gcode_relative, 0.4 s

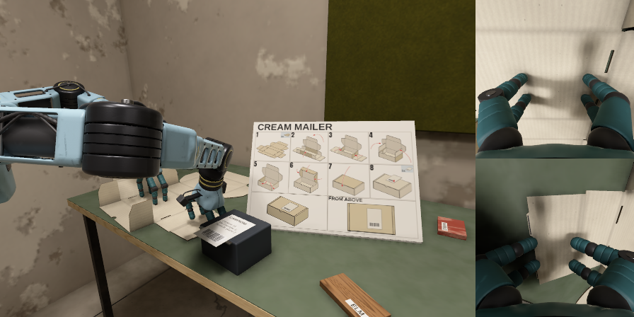R 478 -255 12, 0 34 -94, -1 94 34, 41, tips 19 -30 114, 19 28 113, -19 28 112, -19 -30 113. L 477 34 16, 0 0 -100, -1 100 0, 81, tips 18 49 131, 19 -48 131, -19 -47 131, -19 52 131. Base. Camera 90 -826 374, 66 71 -26, 73 -69 -4

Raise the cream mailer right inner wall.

T1 G91 G1 X-0.3 Y1.9 Z6.4 A0.0 B0.0 C0.0 S37.7
T1 M100 (thumb) 0.0 1.9 -0.9
T1 M100 (ring) 0.0 1.4 -1.4
T2 G91 G1 X0.0 Y0.0 Z0.0 A0.0 B0.0 C0.0 S87.1
